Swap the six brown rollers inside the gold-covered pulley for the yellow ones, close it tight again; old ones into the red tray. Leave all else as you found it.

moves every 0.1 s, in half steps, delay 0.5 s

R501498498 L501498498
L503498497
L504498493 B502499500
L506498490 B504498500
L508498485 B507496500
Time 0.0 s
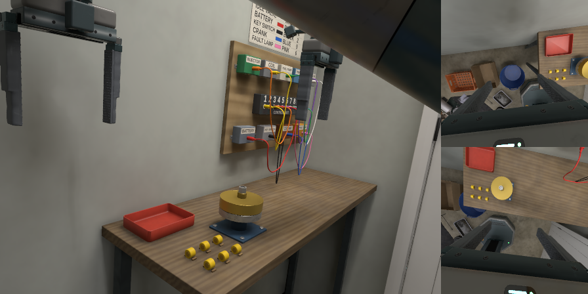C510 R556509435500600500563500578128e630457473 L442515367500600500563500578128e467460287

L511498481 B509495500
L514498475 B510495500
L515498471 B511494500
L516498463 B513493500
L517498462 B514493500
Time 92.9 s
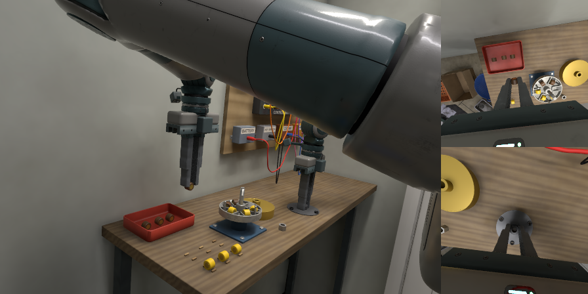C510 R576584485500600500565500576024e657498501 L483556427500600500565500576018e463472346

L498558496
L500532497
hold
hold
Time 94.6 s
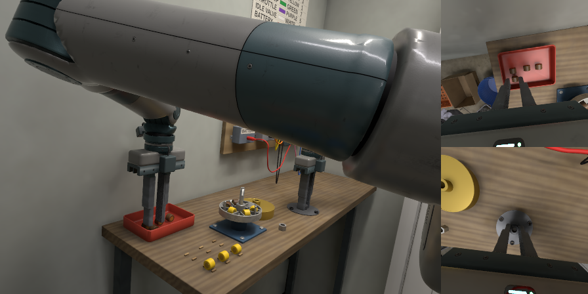C510 R575584485500600500565500576024e657498501 L467576420500600500565500576024e457484339

L639500462e519480536
L634508463e523484544
L624518465
L590532473
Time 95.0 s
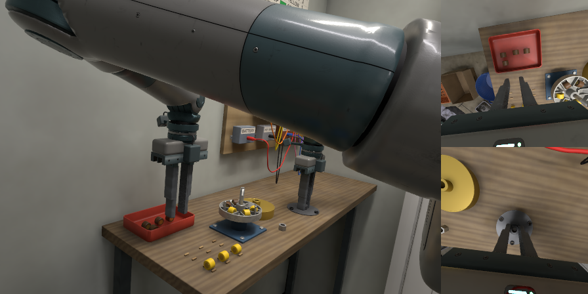C510 R576584485500600500565500576024e657498501 L483569416500600500565500576027e458477338

L555538482
L525532490
hold
L503506497
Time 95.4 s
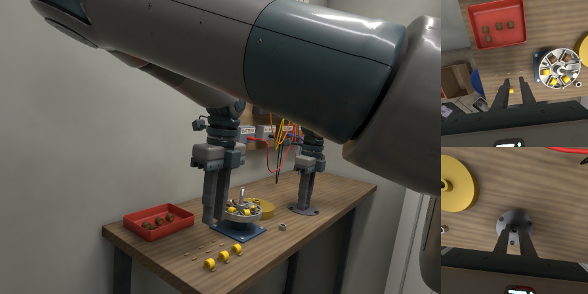C510 R576584485500600500565500576024e657498501 L504569410499600500565500576027e461474343

hold
hold
L501512498
L501526498
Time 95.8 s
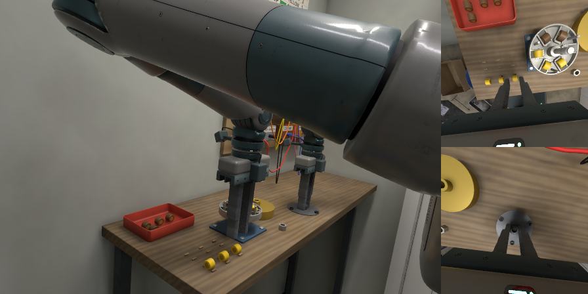C510 R576584485500600500565500576024e657498501 L516575407500600500565500576027e463476349

L501538498
L500538500
L500526500
L500514497
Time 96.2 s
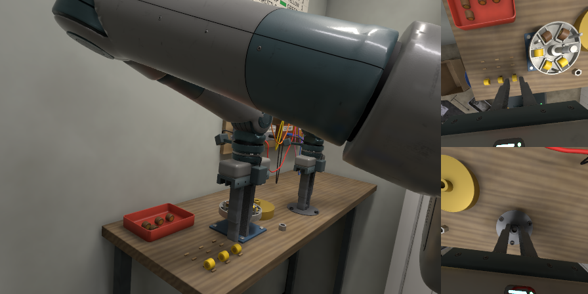C510 R575584485500600500565500576024e657498501 L516576407500600500565500576027e463476349

hold
hold
hold
L500498497500498500486
